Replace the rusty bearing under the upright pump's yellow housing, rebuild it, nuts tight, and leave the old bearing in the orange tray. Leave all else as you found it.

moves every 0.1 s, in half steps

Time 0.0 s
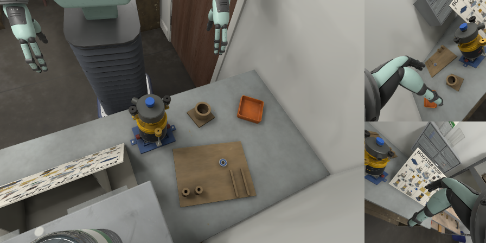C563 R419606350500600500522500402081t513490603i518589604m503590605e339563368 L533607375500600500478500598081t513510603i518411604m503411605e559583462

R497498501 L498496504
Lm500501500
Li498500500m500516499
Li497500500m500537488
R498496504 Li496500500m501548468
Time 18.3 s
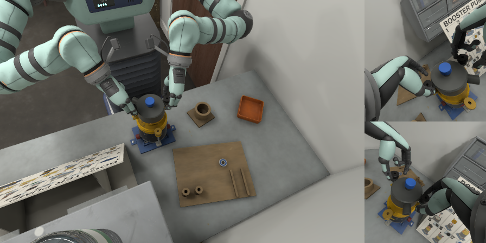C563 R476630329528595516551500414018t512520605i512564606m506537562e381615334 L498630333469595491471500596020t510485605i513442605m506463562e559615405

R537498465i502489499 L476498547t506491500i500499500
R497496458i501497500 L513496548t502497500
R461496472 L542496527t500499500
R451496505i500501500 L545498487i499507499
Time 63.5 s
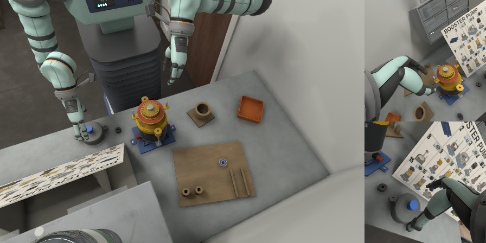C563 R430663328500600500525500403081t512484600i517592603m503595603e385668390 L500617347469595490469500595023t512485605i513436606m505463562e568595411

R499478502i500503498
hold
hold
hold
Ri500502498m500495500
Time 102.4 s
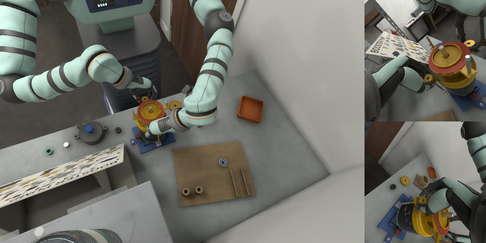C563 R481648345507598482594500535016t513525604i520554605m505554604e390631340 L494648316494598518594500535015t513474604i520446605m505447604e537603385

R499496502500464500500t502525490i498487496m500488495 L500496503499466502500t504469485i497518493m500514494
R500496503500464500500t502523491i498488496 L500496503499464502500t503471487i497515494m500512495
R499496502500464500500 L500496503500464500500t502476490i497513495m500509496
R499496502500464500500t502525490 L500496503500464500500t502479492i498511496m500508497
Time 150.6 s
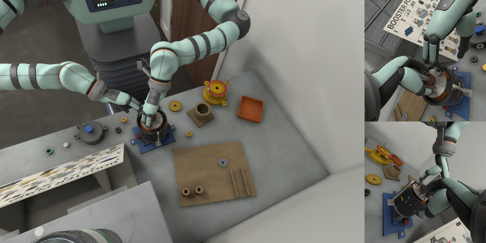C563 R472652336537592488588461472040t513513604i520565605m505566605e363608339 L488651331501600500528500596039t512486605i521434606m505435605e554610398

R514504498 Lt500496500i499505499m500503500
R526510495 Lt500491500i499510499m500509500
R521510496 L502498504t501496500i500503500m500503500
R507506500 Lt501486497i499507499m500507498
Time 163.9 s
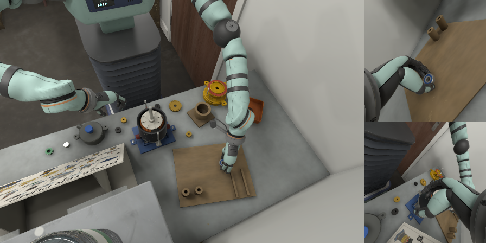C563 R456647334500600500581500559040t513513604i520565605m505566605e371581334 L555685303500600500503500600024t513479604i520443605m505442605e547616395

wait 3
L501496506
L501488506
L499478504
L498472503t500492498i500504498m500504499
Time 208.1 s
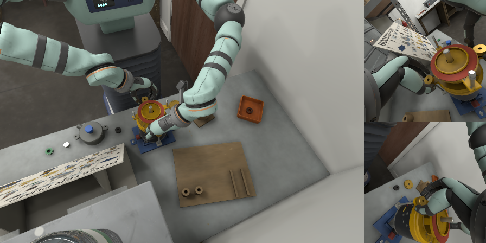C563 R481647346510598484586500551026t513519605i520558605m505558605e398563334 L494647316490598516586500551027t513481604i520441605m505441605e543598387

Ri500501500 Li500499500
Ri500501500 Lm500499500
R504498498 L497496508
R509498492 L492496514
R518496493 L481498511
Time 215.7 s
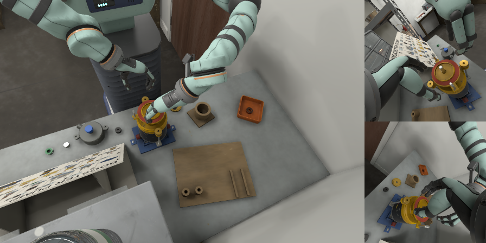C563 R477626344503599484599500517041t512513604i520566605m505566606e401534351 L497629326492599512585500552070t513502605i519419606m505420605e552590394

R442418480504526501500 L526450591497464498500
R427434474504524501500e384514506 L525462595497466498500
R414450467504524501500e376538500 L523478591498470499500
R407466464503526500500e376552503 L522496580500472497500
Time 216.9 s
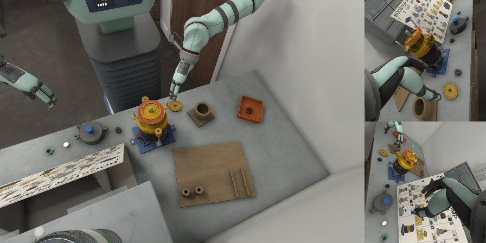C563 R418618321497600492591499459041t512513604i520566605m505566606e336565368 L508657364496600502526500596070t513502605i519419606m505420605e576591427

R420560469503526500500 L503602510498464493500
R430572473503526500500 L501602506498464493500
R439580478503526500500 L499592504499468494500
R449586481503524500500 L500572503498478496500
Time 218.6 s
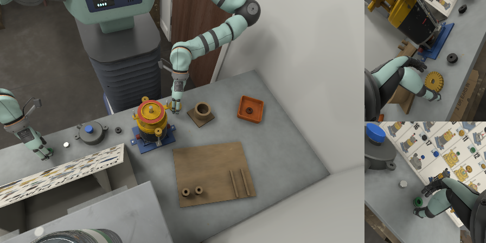C563 R394683311501600500553500415041t512513604i520566605m505566606e339584356 L508683365500600500499500600070t513502605i519419606m505420605e570617425

hold
hold
R500496500 L502498501
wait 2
R500496503
hold
R499498502t500504500i500497500m500497500 L502500501t500498500i501501500m500503500
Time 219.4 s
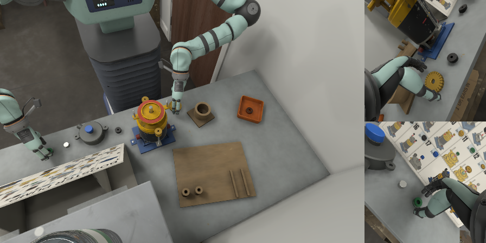C563 R394683311501600500553500415041t512513604i520566605m505566606e339584356 L509683365500600500499500600070t513502605i519419606m505420605e570617425

R500512500t500510500i500492500m500491500 L502512504t500492500i501507500m500508500
R501524498t500513500i500488500m500487500 L501524506t500489500i500511500m500512500
R501520498499500502500t500512500i500488500m500487500 L500520503t500489500i500510500m500512500
R500510500t500502500i500499500m500498499 L502510501t500490500i500510500m500505500
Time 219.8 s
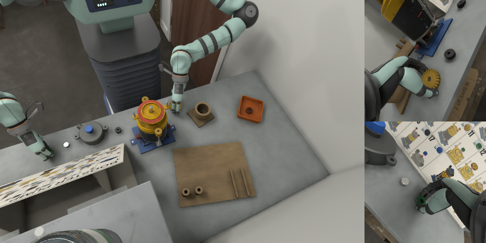C563 R394687310500600500553500415019t512523605i521555606m505554606e340587354 L509687365500600500499500600050t513493605i520429606m505431605e569620426

Rt501505498i499498499m500498498 Lt500502500i500504500m501500500
Rt501511497i499497499m500497498 L500502503t500501500i500499500m500501500
Rt501511497i499494499m500494498 Lt500495500i499502500m500504500
Rt501511497i499494498 Lt500488499i499504499m500506499
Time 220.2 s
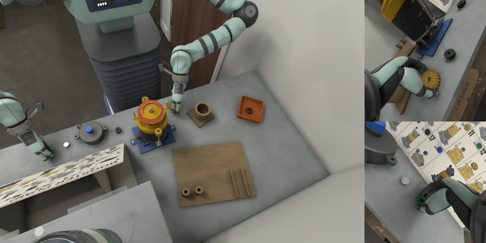C563 R394687310500600500553500415018t513525604i520556605m505555605e340587354 L509687365500600499499501600050t513494605i520431606m506431605e569620426

Rt501511497i499493498m500493498 Lt501485499i499505500m500507499
Rt501512497
Lt501485499i500507500m500508499
Li500507499
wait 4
R502496501 L500496503
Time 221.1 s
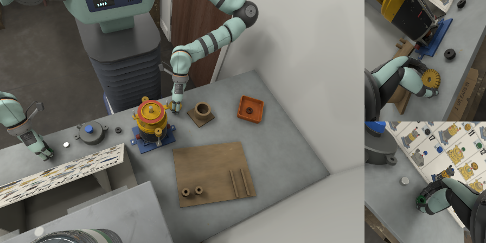C563 R394687310500600500553500415018t513525604i520556605m506554605e340587354 L509687365500600500499500600048t513492605i520432605m506432605e569620425

R502488501 L500490503
R500478503 L500480503
R499474504 L500472503
R499480504 L500480503
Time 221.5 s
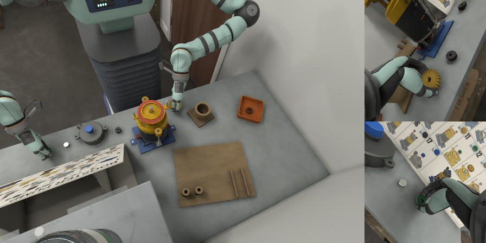C563 R394684310500600500553500415018t513525604i520555605m506554605e339585355 L509684365500600500499500600048t513492605i520432605m506432605e570618426

L499490502
hold
hold
R510472503t500512496m499495498 L503468500e506476492
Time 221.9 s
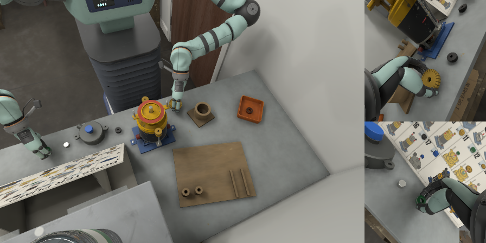C563 R394683310500600500553500415018t513525604i520555605m506554605e339584355 L509683365500600500499500600048t513492605i520432605m506432605e570618425

R525446507 L504436498e513454490
R547434514 L508412493e515438491
R565432517e516472489 L510398490e513428493
R577434519 L511392489e511422496
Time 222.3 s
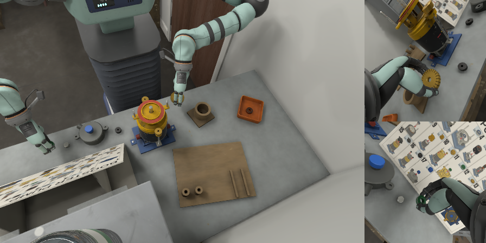C563 R403670312500600499553500415017t512525604i520555605m505555605e340578356 L510666363500600500499500600048t513492605i520432605m506432605e573605424

R581440519 L513394487e508422499
R583442521 L513394487
R584442519 L511394489
R584442519 L509412492
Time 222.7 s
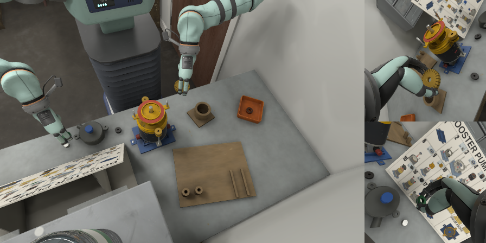C563 R422658316500600500553500415017t512525604i520555605m505555605e347575350 L513643360500600500499500600048t513492605i520432605m506432605e575588425

R584442522 L506438495
R584442522e562472462 L505466496
R584442519
R584442519
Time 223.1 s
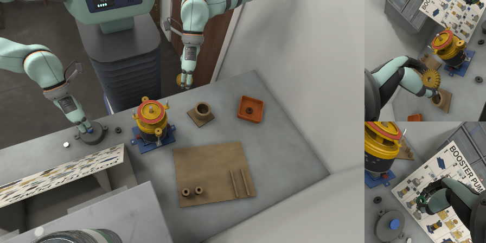C563 R440645320500600500553500415017t512525604i520555605m505555605e360569342 L514635359500600500499500600048t513492605i520432605m506432605e575583426

R583440521
R583440521 L498496503
R581442519
R583444521
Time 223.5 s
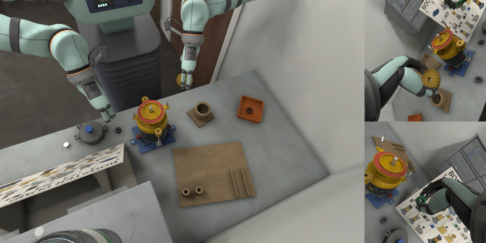C563 R459633324500600500553500415017t512525604i520555605m505555605e377562337 L514635359500600500499500600048t513492605i520432605m506432605e575582425

R584446522
R587450522e584464502
R585458520
R577480519
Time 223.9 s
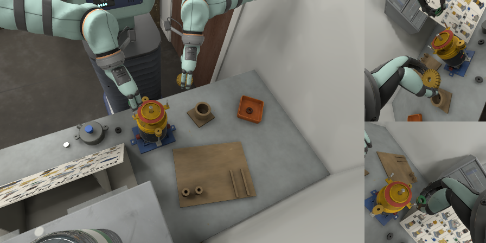C563 R478623329499600500553500415017t512525604i520555605m505555605e396554337 L514635359500600500499500600048t513492605i520432605m506432605e574582426

R562502515
R535522510
R514532505
R502522501 Lt502485498m499508498
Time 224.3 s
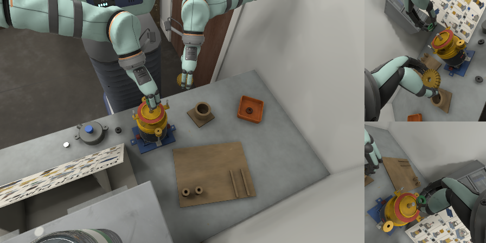C563 R488627331499600500553500415017t512525604i520555605m505555605e406557337 L514635359500600500499500600048t513492605i520432605m506432605e574582426

R497506500
hold
hold
hold
hold
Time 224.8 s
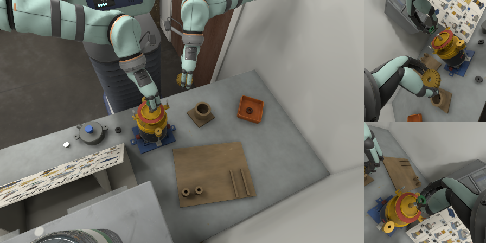C563 R488628331500600500553500415017t512525604i520555605m505555605e406557336 L514635359500600500499500600047t514492604i520432605m505432605e574582426

R496498502
hold
Rt500511497 L496496502t499485499
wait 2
R496512502t500515495i499492498m501493497
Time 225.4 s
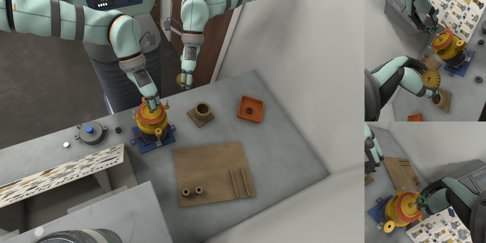C563 R488628331500600500553500415017t512525604i520555605m505555605e406557336 L514635359500600500499500600048t513492605i520432605m505432605e574582425

R496524502t502526490i498486496m500487495
R498522503t504533484i497483494m500484493
R498514503
R498512503t506533483i497482493m499482492
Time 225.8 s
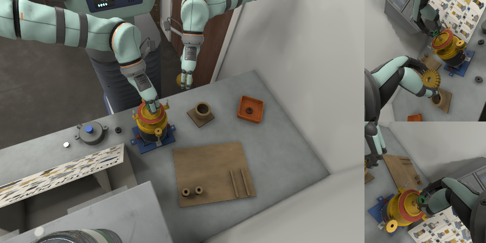C563 R488633331500600500553500415016t510526604i520554605m506555605e407560335 L514635359500600500499500600048t513492605i520432605m505432605e574582425

R499512502
R497516500
R497522500 L498498499
R497524500t507531484
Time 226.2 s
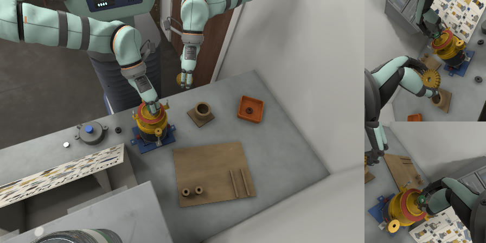C563 R488635331500600499553499415015t509527603i520554605m505555606e408562335 L514635359500600500499500600048t513492605i520432605m505432605e574583425

R496522499
R496514499t508530486i497483494m499482492
hold
hold
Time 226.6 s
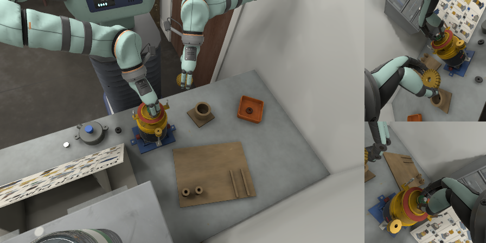C563 R488638331500600499553499415016t512526604i520555605m505554605e408564334 L514635359500600500499500600048t513492605i520432605m505432605e574583425

Rt505530486m500484493
Rt503523491i499487496m500488495
R497500500t501508498i500495499m500496499
R497498500t499500500i500501500m499500500
Rt499499500m499501500
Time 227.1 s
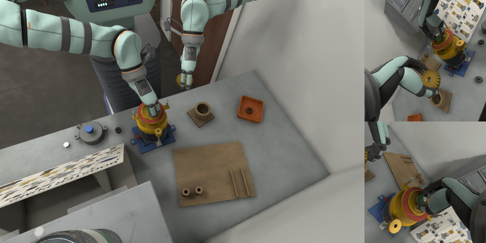C563 R488638331500600500553500415019t513524604i520556605m505555606e408563334 L514635359500600500499500600048t513492605i520432605m505432605e574583425

R499496502t499499500i499502500m500502500
R497488500t500499500i499502500m500503500
R496482502t500495500i500505500m500505500
R498482503
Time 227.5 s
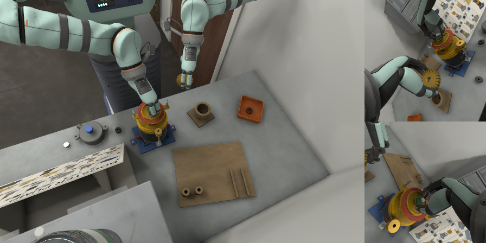C563 R487636331500600500553500415025t512521604i519559605m505559606e408562335 L514635359500600500499500600048t513492605i520432605m505432605e574582425

R498488503i501502500
R498494503t500499500i500499500m501500499
R498496503
Ri500499500
hold
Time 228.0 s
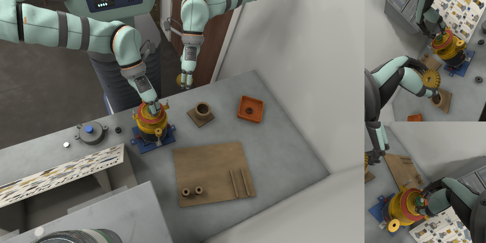C563 R487635331500600500553500415028t512519604i520560605m506559605e408561335 L514635359500600500499500600048t513492605i520432605m505432605e574582425

Rt501503500i500497500m500498500
Rt501505500i500495500m500496500
Ri500495500
Rt500504500i500495500m500496500 Lt499485499i499506500m501508499
Rt500504500i500495500m500496500
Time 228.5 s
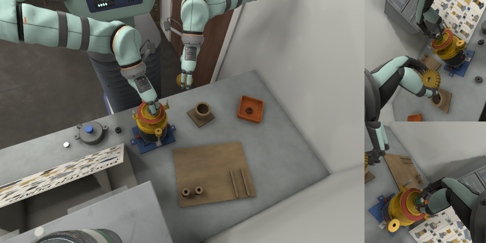C563 R487635331500600500553500415019t513523604i520555605m506555605e408561335 L514635359500600500499500600048t513492605i520432605m505432605e574582425

Ri500496500m500496500
Rt500503500m500496500
Rt500503499i500498499m500499499
Rt501511497i499494498m499495498
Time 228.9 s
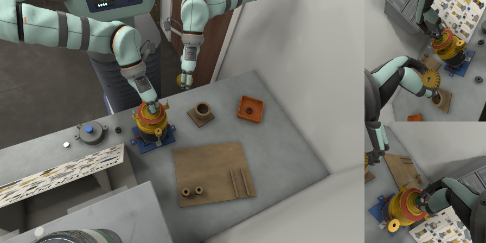C563 R487635331500600500553500415011t513527604i520551605m506551605e408561335 L514635359500600500499500600048t512492605i520432606m506432606e574582425

Rt500501500i500499500m499500500
Rt500507498i499496499m500496499
Rt501513495i499492497m500494498 Lt502485498m500508498
Rt501509497i499494498m500496499
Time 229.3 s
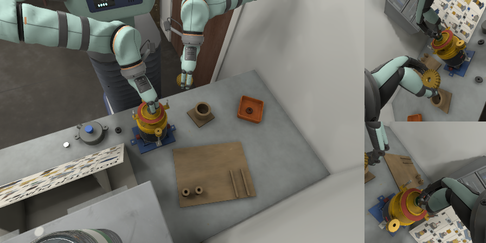C563 R487635331500600500553500415003t513532603i520548605m505548604e408562335 L514635359500600500499500600048t512492605i520432606m506432605e574582425

Rt501507498
hold
Rt501505499
Rt500503499i499497499m500499500
Rt500502499m501500500
Rt500501500i500498500m500501501
Rt501500500
hold
R497504500t500501500m500499500
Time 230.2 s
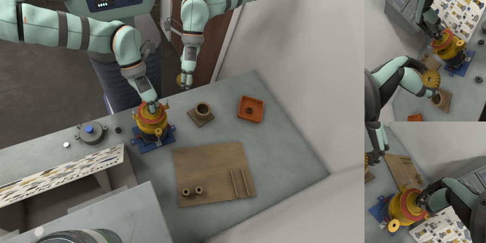C563 R487635331500600500553500415006t513530604i520548605m505549605e408561335 L514635359500600500499500600048t513492604i520432606m506432605e574582425

R497512500t500501500
R498516503t499500500i500499500m501500500
R496520502m500501500
R497524500
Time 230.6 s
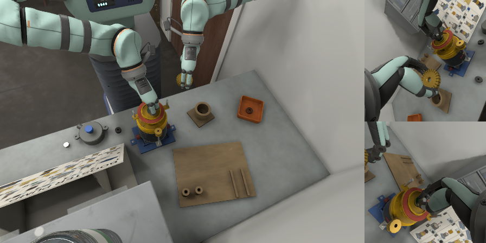C563 R488637331500600499553499415005t513529604i520547605m505548604e408563334 L514635359500600500499500600048t513492604i520432606m506432605e574583425

R497524500t500499500
hold
Ri500502501
hold
R493522502t501502500
R493516502t501502500i500501501m500500501 Lt501484498i499507499m499509498
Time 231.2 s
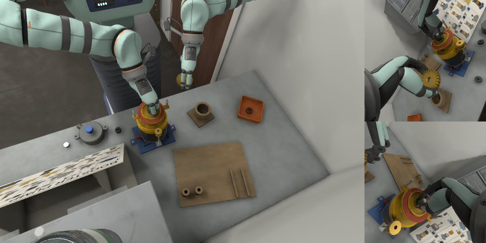C563 R488637331501600499553498415006t512528604i519545604m505548604e408564334 L514635359500600500499500600048t513492604i520432606m506432605e574583425

R493486502t500501500m500500501 Lt501483498i499508499
R493452502t500499500i500501500m500501500
R490426500500498500500t500497500m500501499
R479424501500496500500t500496500i500503499m500504499 L495490504
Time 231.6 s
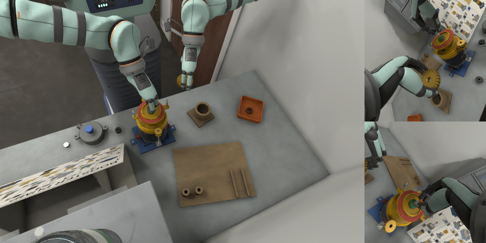C563 R487629331500600500554500416008t512527604i519546604m505548604e405558336 L514635358500600500499500600047t513492604i520432605m505432605e574583425

R460446499500494500500t500491500i500511500m500510500 L488476499
R442472493t500488500i501516501m500514501 L481462485
R425504485502496501500t500491500e424504500 L465458463
R414530484502494501500i500508501e417518499 L450462447
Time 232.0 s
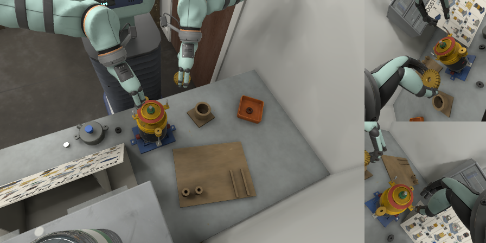C563 R475623329500600500557500418031t512517604i520560605m505561605e391555337 L510628355500600500499500600047t513492604i520432605m505432605e572579420

R411544484500492500500 L437468434
R413552486500492500500 L429472428
R416558488500494500500i500501500 L428476427
R417562489499494502500 L433482430
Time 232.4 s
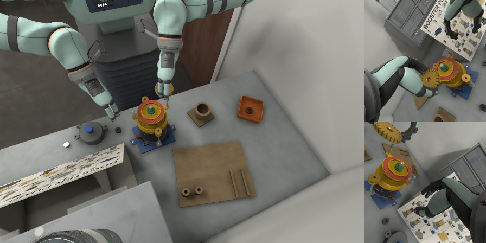C563 R456635326501600500561499421035t512515604i520563606m505563605e372564338 L496623339500600501499499600047t513492604i520432605m505432605e559577402

R420564489500494503500 L449498448
R425564490502494501500 L470510470
R426564491500494500500 L488508486
R426564488500494500500 L498502499
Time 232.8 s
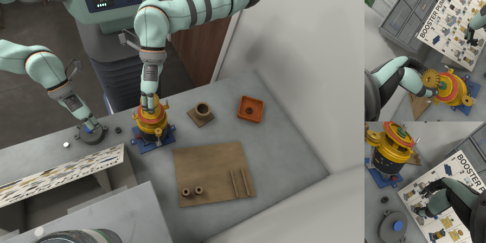C563 R439650323500600500565500424036t512515604i520564605m505563605e356573343 L488624330501600500499500600047t513492604i520432605m505432605e551578394

R426564488500492500500
R423564489499492502500
R423564489499494502500
R425566490500494500500e475514519
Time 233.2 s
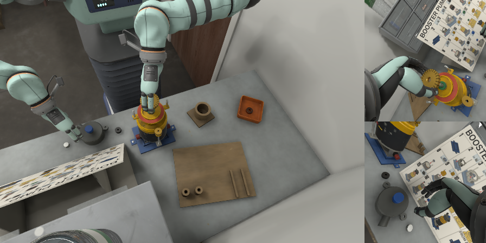C563 R422665319500600500569500428036t512515604i520564605m505563605e346579350 L488624330500600500499500600047t513492604i520432605m505432605e551578394

R427566489500494500500e482518514
R436564491500494500500
R458556495
R481542498
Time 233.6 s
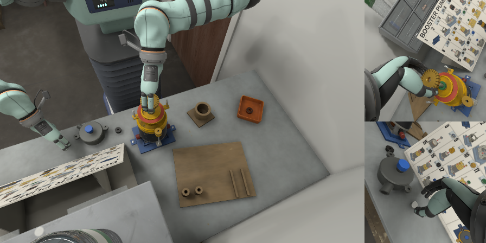C563 R408679317500600500572500431036t512515604i520564605m505563605e342584352 L488624330500600500499500600047t513492604i520432605m505432605e551578394

R494522501
hold
hold
hold
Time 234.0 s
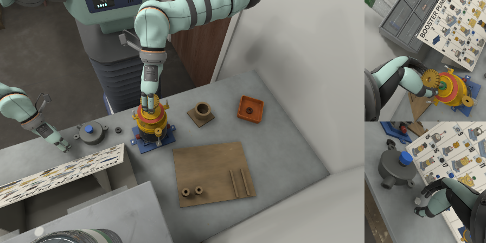C563 R407683317500600500572500431036t512515604i520564605m505563605e342586352 L488624330500600500499500600047t513492604i520432605m505432605e551578394

R500496503500498500500
hold
L502496504
hold
hold
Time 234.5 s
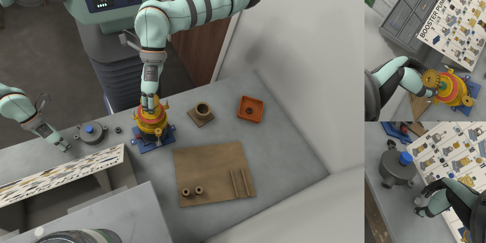C563 R407683317500600500573500432036t512515604i520564605m505563605e342586352 L488624330500600500499500600047t513492604i520432605m505432605e551578394

hold
R503512502t501506500i500494500m500495500 L501512506
R506526502t501511500i500488500m500489500 L501526506
R506520502t500511500i500488500m500489500 L502530504t500485499i499506500
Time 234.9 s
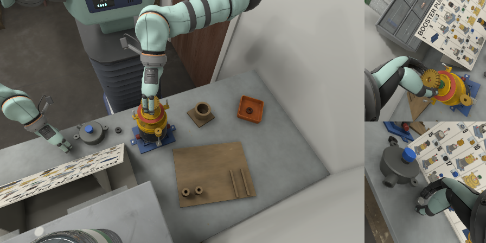C563 R408687317500600501573500432023t513521604i520557606m505557605e343588351 L488629331500600500499500600047t513492604i520432605m505432605e552580394

R503510502t500511500i500491500m500489500 L500526503
Rt500503500i500494500m500495500 L499518504
Rt500499500i500498500m501500500 L501514506
Rt501503498i499496498m500499498 L500512503
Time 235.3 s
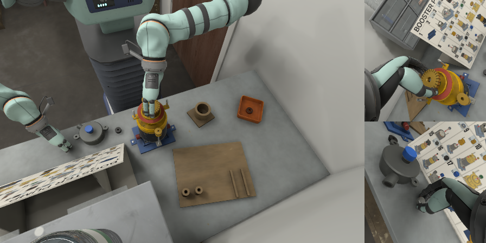C563 R408687317501600500573500432015t512524605i520552606m505551605e343590351 L488633331500600500499500600048t513492605i520432606m505432605e552584393

Rt501510497i499494498m500497498 L500510500
Rt502513496i499493497m499495498 L502506501
Rt501511497
Rt501511497i499492498m500495498
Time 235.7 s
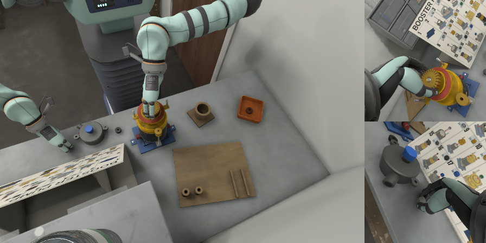C563 R408687317501600500573500432011t513527604i520552605m505550604e343590350 L488635331500600500499500600048t513492605i520432606m505432605e552585393

Rm500495498
hold
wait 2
R499500504
R499496504
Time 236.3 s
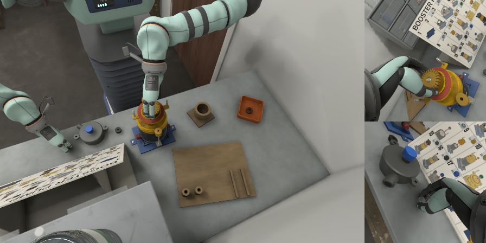C563 R408687317501600500573500432011t513527604i520551606m505550604e343590351 L488635331500600500499500600048t513492605i520432606m505432605e552585393

R500488503
R500478503
R500474503
R500482503
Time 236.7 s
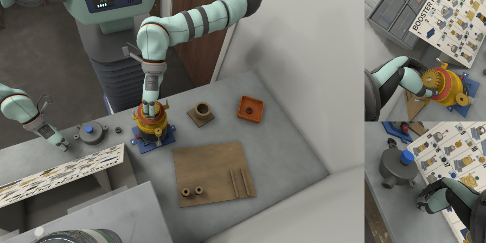C563 R408684317500600500573500432011t513527604i520551606m505550604e343587351 L488635331500600500499500600048t513492605i520432606m505432605e552585393

R502492504
hold
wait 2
Ri498492497
R502496501
